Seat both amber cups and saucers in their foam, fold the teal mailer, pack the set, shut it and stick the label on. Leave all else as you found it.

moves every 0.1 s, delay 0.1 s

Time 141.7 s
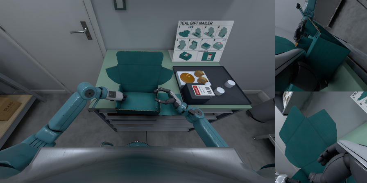C556 R526614318400506503502485599034t521526624i521575625m506575625e591604225 L470630322505593536400507498007t516460621i521439623m504437623e404600250 E500556

L498501500500499498500t503479490m500510497
Lt503480491
Lt503486495i501512497m501507498
Lt503483493i501514495m501508497
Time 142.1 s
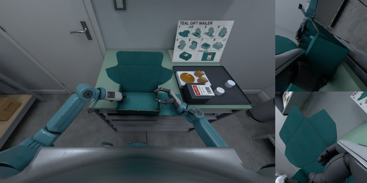C556 R526614318400506503502485599034t521526624i521575625m506575625e591604225 L470630322507593537400509497004t515459621i520441623m504439624e403600249 E500556

Lt504480490i500516494m501510496
Lt503478489i499517493
Lt503476488i499519492m500512495
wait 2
L500499503506502502500t503479490i498516493m501510496
L500498504512504505500t502486494i498511496m501507497
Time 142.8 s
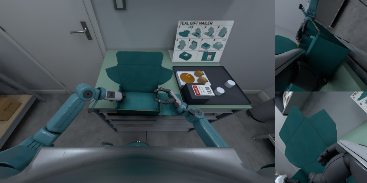C556 R526614318400506503502485599034t521526624i521575625m506575625e591604225 L470630323507592539400508498004t516459622i522441624m504439624e403600249 E500556

L500497505516503505500t500495498i499504499m500502499e499503489
L500497504518502503500t499500500i501500500m499500500e499503483
L499499504518501501500t499500500e497503479
L499500503518501500500
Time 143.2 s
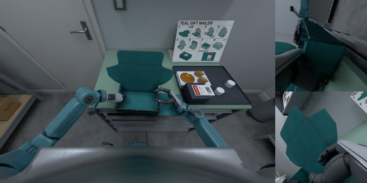C556 R526614318400506503502485599034t521526624i521575625m506575625e591604225 L470628325504581559400504502007t516461622i522439625m504438625e403601244 E500556

L499505501513500500500
L499510500508500500500t500498499
L498514499505501500500i500502499m500501499
L498517499t500497499
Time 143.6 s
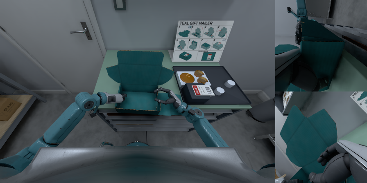C556 R526614318400506503502485599034t521526624i521575625m506575625e590604225 L470627326505575566400505502007t516462622i522440624m504438625e402601241 E500556

Li500502499
Lt499502501i499499500m501500500
Lt500497500i498502500m501502500
Lt501492497i498506498m500504499
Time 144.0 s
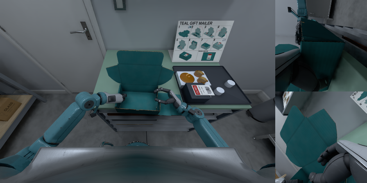C556 R526614318400506503502485599034t521526623i521575625m506575625e590604225 L470628326505576565400505502008t515463623i521440624m504439624e402601241 E500556

Lt501490497m500504499
R501507499 Lt501494498i500504499
R510491497 Lt501496499i500502500m500502500
R520476496499500500500 Lt501498500i500501500m500501500
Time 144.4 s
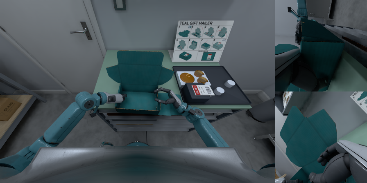C556 R528613317400506503502486599038t518523624i521575625m505575625e593603224 L470628326505576565400505502006t515461623i521441624m504440624e402601241 E500556

R520474496505499498500e522487495 L497512501506502501500t500499500i500501500
R515484496510498494500t499498500i500501500e513491497 L498508502506503501500t500499500i500501500m500500499
R510493497513498491500 L498505503506503501500t500500499i500499500m500499500
R505497499509498494500 L499504503t500501500m500498500
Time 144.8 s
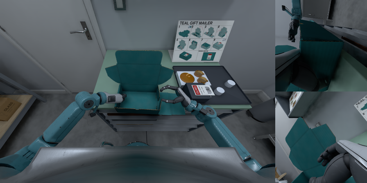C556 R535605315401514502498474597042t515518624i521576625m504576625e599599222 L470628326505575565400504504008t515462623i521440625m504439624e401601242 E500556

L499505502t500502500i500498499m500497500
Lt500507500i500494499m500494500
L500500501500500500500t500510501i500492501
Lt500509501i500494501m500496501
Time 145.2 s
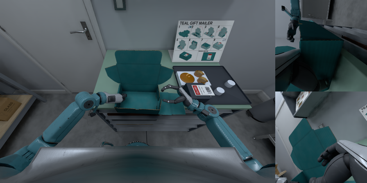C556 R535605315401516501497471596043t515518624i521576625m504576625e599599223 L470627326505575566400503504019t515468623i521435624m504434624e401601242 E500556

L500501501t500506501i500498501
hold
Li500500501
R500500500 Lt500501500
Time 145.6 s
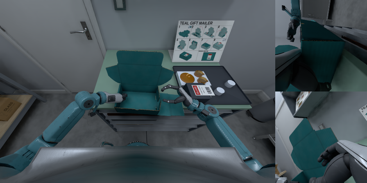C556 R535605315401516501497471596043t515518624i521576625m504576625e599599222 L470627326505575566400503504026t515474624i521432625m504432625e401600242 E500556

R501500499502500498500 L501501501502501499500
R502500497506499496500 L502501502505502498500t500501500i500499500m500499500
R503500496510498493500 L502486500499502499500t500503501i500497500m500497500
R504499496513498491500 L501466496490501500500t500501501i500499500m500499500
R505499497515497489500 L503454495485500501500t500505500i500496500m500496500
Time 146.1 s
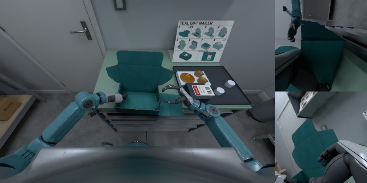C556 R536605313403523502493462592043t515518624i521576625m504576625e599599222 L471623326508576565400505506030t515476625i521430626m504430625e400599245 E500556

R505499496516497489500 L504456493483500502500t500500499i500500499m500501500
R505499496516497489500 L508468494486500502500t500505500i500495500m500495500
R505499496516497489500 L512483495490499502500t500501500i501500500m500499500
R505499496516497489500 L516493495492499503500t500506500i500494500m500494500
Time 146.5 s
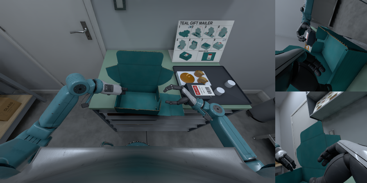C556 R539605312407537505481444581043t515518624i521576625m504576625e599599222 L473608323506588548400504505036t515478624i521428625m504428625e403596259 E500556

R505499495516497489500 L518496495492499503500t501500500i500500499m500499500e520503518
R505500495515497489500 L518496495493499503500t500505500i500494500m500495500
R505500496515497489500i500499500 L518496495493499503500t500501500i500499500m500499500
R505499495516496489500 L517497496493499503500t500506500i500494500m500494500
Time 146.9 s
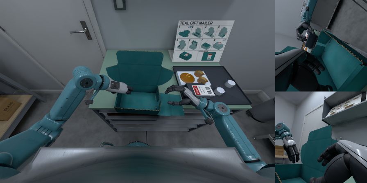C556 R541605310414550511468431565043t515518624i521576625m504576625e600598221 L480606320501592538400499503043t515482624i521424625m504424625e411597266 E500556

R505499495516497489500e506496499 L517497496492499503500t500501500i500499500m500499500
R505500495516497489500t500501500e506496498 L516499496493499503500t500506500i500495500m500495500
R505500495515497489500e504497497 L515502496493499503500t500509500i500491500m500492500
R505500495515497489500 L511517497495499502500
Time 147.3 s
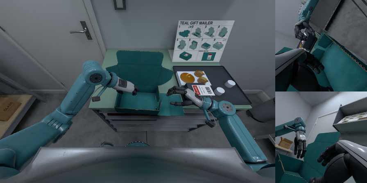C556 R544605308423560521454424546042t515518624i521575625m504576625e602597220 L487606318496596528400495502051t515486624i521420625m504420626e418596273 E500556

R505500495516497489500m500499500 L507537498
R505500495516497488500 L503547499
R504500495516497489500 L501545499
R505501495516497489500 L500536500
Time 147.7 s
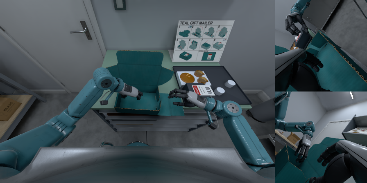C556 R546605307432566532439425526041t515519624i521575625m504575625e602596218 L490620317494597525400494501065t515493624i521413625m504413626e418600266 E500556

R505501495515497489500 L500528500
R505501495515497489500 L500517500
R504501495515497489500
R504502496516497489500
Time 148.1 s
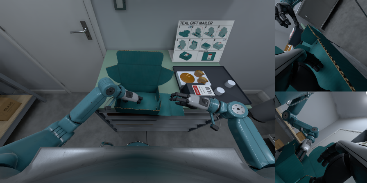C556 R548606305441567545427432506041t515519624i521575625m504575625e602596216 L490629317496597526400495502065t515493624i521414625m504413626e418601263 E500556

R504503496516497489500
R504503495516497489500 L499506500
R505502495515497489500 Li501498501
R505503496515497489500
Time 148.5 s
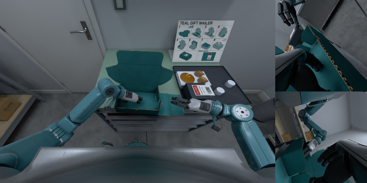C556 R550606303450564558417446488041t515519624i521575625m504575625e601595212 L490629317497597526400496502065t515493624i520414625m504413626e417601263 E500556

R504504496515497489500i500499500 Li501497501
R506506494515498489500t500503500i500498500
R509507493514499489500t500500501i500499500 Li502496500
R513515489511503490500t500504500i500495500m500496500
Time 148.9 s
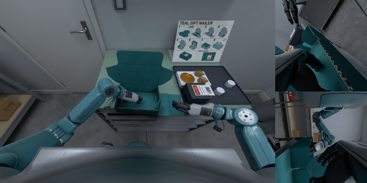C556 R553608302458557570410464475039t515520624i521574625m504575625e600594206 L490629317497597526400496502065t515494624i520414626m504413626e417601263 E500556

R518524484508508491500t500504500i500495500 Li502496500
R520531481506510492500t500505500i500495500m500496500 Li502495500
R520533481506511492500t500505500i500495500m500495500
R520535482506511492500t500509500i500495500m500490500
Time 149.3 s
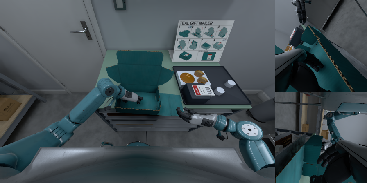C556 R561618295473553580404479481031t515524624i521569625m504570625e590592192 L490629318497597526400496502065t515494624i521414625m504413626e417601263 E500556

R520535482505511492500t500504500i500495500m500496500
R514525487504508494500t500504500i500495500m500495500 Li501495500
R506511495t500503499i500497499m500499500
Rt501512497i500492498m500496499
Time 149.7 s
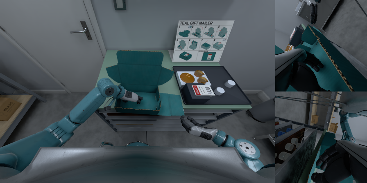C556 R568630289488548587401489493019t516530624i521563626m504564625e581591185 L490629318497597526400496501065t515494624i521414625m504413626e417601263 E500556

Rt500502500i500499500m500498500 Li502494500
R500500500t500506498i500495499m500498499
Rt499495502i500503501m500501501
Rt499497501m500500501 L499507500
L499510500
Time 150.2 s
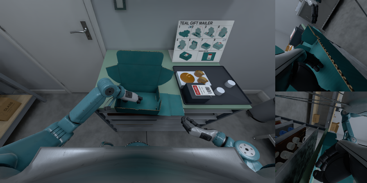C556 R569630289488548587401489493010t515535624i521559625m504561625e581591185 L490629317497597526400496501065t515494624i521413625m504413626e417601263 E500556

L500512500
L499514500
L499514500i501493500
hold
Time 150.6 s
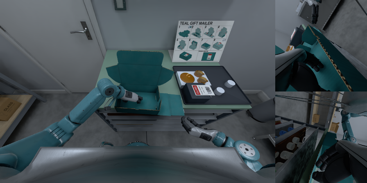C556 R569630289488548587401489493013t515533624i521561625m504561626e581591185 L490629318498597526400498502065t515494624i521415625m504413626e417601263 E500556

Li502491500
hold
hold
R491520498 L499514500i502490500
R483537498e490506503 L499515500
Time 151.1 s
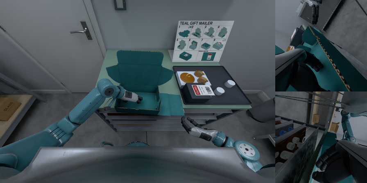C556 R567633289488548587401489493013t515533624i521561625m504561626e580592185 L490629318499597526400498502065t515494624i521415625m504413626e417601263 E500556

R484533513500501500500e497511513 Li502489500
R493516528499500501500 Li503489500
R500492527497495504500 Li503488500
R503471516494489507500
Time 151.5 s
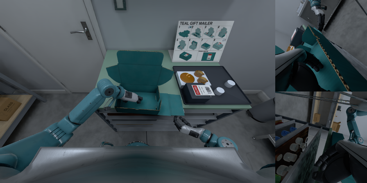C556 R563640296485549586401486491013t515533624i521561625m504561626e582597193 L491630318499597526400499502065t515494624i521415625m504413626e417601262 E500556

R501461509493486509500
R498460509493486510500t500499500m500501499 Li503487500
R494460511492487511500
R490462511492489511500t500497500i500503500m500503500
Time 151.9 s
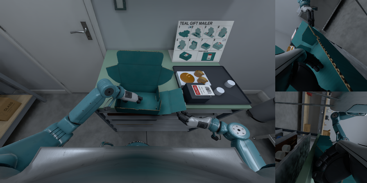C556 R561623299463554575408472475014t515532624i521561625m504561625e596595203 L490629318499597526400499502065t515494624i521415626m504413626e417601263 E500556

R489471508495494510500t500497500m500504500 Li504486500
R489481505498499509500i500503500m500505500 Li504486499
R488485503499502509500t500496500i500504500m500507500 Li504485499
R488487502500502508500t500497500 L499516500
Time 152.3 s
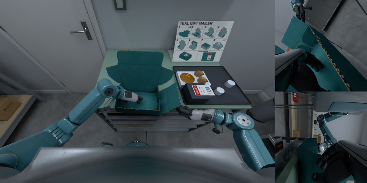C556 R556613301452552571413458472021t515529624i521565625m504566625e598596207 L490629318499597526400499502065t515494624i521414626m504413626e417601263 E500556

R489488502500502508500t500495500i500505500m500508501 Li504485499
R489488503500502508500t500497500i500503500 Li504484498
R489489504499502508500t500494500i500506500m500509500
R490490504499501506500t500497500i500503500m500505500
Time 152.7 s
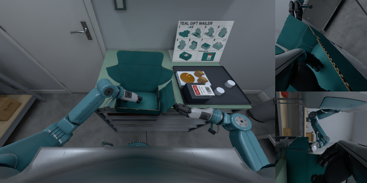C556 R551608301449547572418449475032t515524624i521570625m504573625e594598206 L490629318499597526400499502065t515494624i521414626m504413626e417601263 E500556

R493493504500500503500t501494500i500506500m500509500
R496497504500498500500t501497500i500503500m500505500
R497498505500497499500t500493500i500506500m500508500 Li503484498
R497499505500497498500t500496500i500503500m500504500
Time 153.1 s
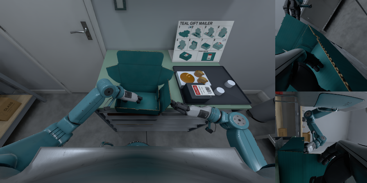C556 R548605303447546571419447473044t515519624i521575625m504580625e594598208 L490629318499597526400499502065t515494624i521413625m504413626e417601262 E500556

R497499505500497498500t500493500i500506500m500508500
R497499505500497498500t500497500i500503500m500504500
R497499506500497498500t500493500i500506500m500508500
R498499505500497499500t500495500
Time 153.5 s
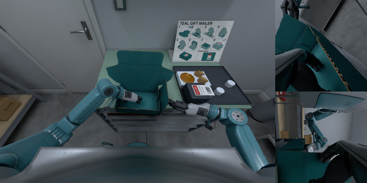C556 R546605304445547569419450470055t515513624i521581625m504586625e596598212 L490630318499597526400499502065t515494624i521413625m504413626e417601263 E500556

R499499504500498499500i500504500m499504500
hold
Rm499499500 Li504484498
Rm500498500
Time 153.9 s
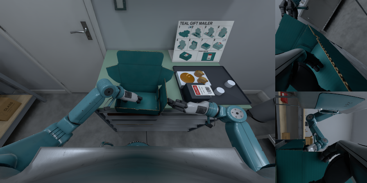C556 R546604305444548568419451468062t515509624i521584625m503589625e597598213 L490630318499597526400499502066t515494624i521413625m504413626e417601262 E500556

R499501503
R489500510498497499500m500497500
R478499517497494498500
R473500522497494496500m500498501
R472502522498495496500
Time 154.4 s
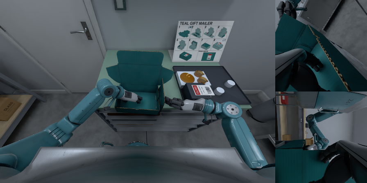C556 R539604309442550564420451465061t515509624i521584625m504586625e598600223 L490630318499597526400499502066t515494624i521413625m504413626e417601262 E500556

R474507522499498497500
R476514521499502497500 Li503484499
R480520517498507493500
R484522512498511489500t500503500i500498500m500497499
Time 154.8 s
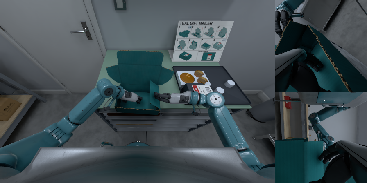C556 R529608317444555562418455465061t515509624i521584625m504585626e594603232 L490630318499597526400499502066t515494624i521413625m504413626e417601262 E500556

R490520506498513487500t500506500i500495500
R495516503498513487500t501515499i500490500m501495499
R497514502497513487500t501513499
R498513502497512487500i500492499m500496500
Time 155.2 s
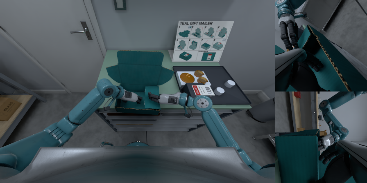C556 R526615320467565569406471482051t513514624i521580625m504581625e592604230 L490630318499597526400499502066t515494624i521413625m504413626e417601263 E500556

R498511501497509491500t503510499i500493499m500496500
R500509501498506494500t503511499i500493499m500496500 Li504483499
R501509501498505495500t504513499i500493500m500496500
R502509501498504495500t504514498i500492499m500496499
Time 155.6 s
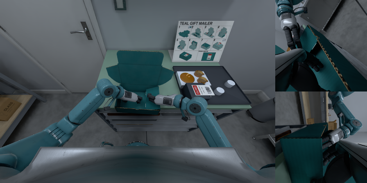C556 R526619320484570570402483495042t512518624i521575625m504576625e588606229 L490629318499597526400499502065t515494624i521413626m504413626e417601263 E500556

R502509501498504496500t504514498i500491499m500496499
R502508501498504496500t504515497i500491498m500495499 Li504483497
R501506501t504515498i500490499m500496500
Rt505515497i500490498m500496500 Li504485497
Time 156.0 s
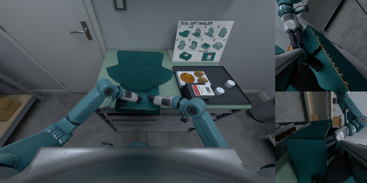C556 R527620320493571570401489501032t512524623i521570624m504571624e585607228 L490629318500597526400499502067t515494624i521410626m504413626e417601263 E500556

Rt505517497i500490498m500496500 Li504487497
Rt505518496i500490498m500496500 Li504488498
Rt505519495i500490497m500496499 Li504490498
Rt505515497i499493499m500499500
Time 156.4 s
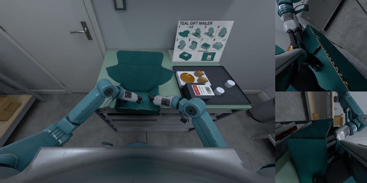C556 R527621320493571570401489502025t512526623i521566624m504566624e585607228 L490630318499597526400499502068t515494624i521409625m504413626e417601262 E500556

Rt505510498i499498499m500501500 L500515499i504491499
Rt504507499i500499500m500503501 Li504492500
R498507502495501498500t502504500i500499500m500501501
R499512503489504495500t500501500i501499500m500499500 L499516499i504493500
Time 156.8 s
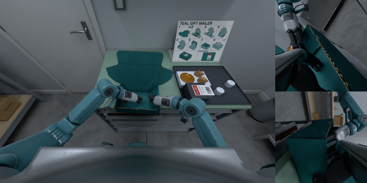C556 R527621320494572569401489502026t512526623i521566624m504567624e584607228 L490630318500596526400499502067t515494624i521409625m504413626e417601262 E500556

R500515504484505494500m500498499 Li504494500
R501515505482504495500i500498499m500498499 L499516499
R502514505481502497500 Li504495501
R502513505481501500500t503500501i500503501m500503502 Li504496501
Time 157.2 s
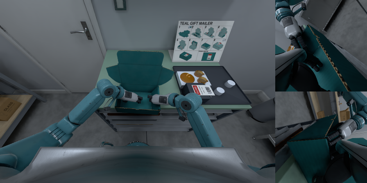C556 R528626320503585552400498510026t511525624i521566624m504565623e580608238 L490630318500596526400500502067t515494624i521409625m504413626e417601262 E500556

R503510504486500502500t504501501 Li504496501
R504506502493501502500t504514497i500494499m500498500 Li504496500
R504502501498501503500t504527491i499483495m500492497 Li504497500
R504502501500501503500t504532487i499477492m500488495
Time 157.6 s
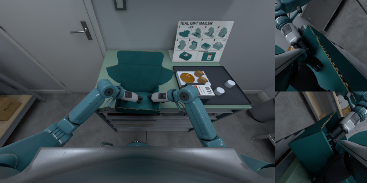C556 R528629320502593538401497511026t514528624i521569625m504569625e580608242 L491630318500596526400500502067t515494624i521410626m504413626e417601262 E500556

R504501501501501503500 Li504497500
R504501501501502503500t504529488i500478493m501488496 Li504498500
R502500501500501503500m501490497
R500499500500501503500t504525490m500492498
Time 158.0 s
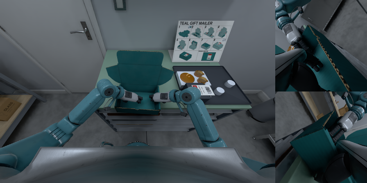C556 R530630320499592538401493513005t515538621i521556622m505559622e580608240 L491630318500597526400500502066t515494624i521411625m504413626e417601262 E500556

R498499500501501503500t504524490i499488496
R498499500m500493498 Li503498501
Rt504525489i498486495m500492498
Rt504526488i499485494m500490497
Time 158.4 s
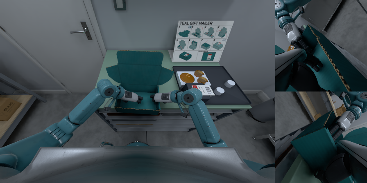C556 R530630320496592539402490514004t514538622i521556623m504558623e581608239 L491630318500596526400500501066t515494624i521412625m504413626e417601262 E500556

Li503499502
Rt505527488m501490496
hold
hold
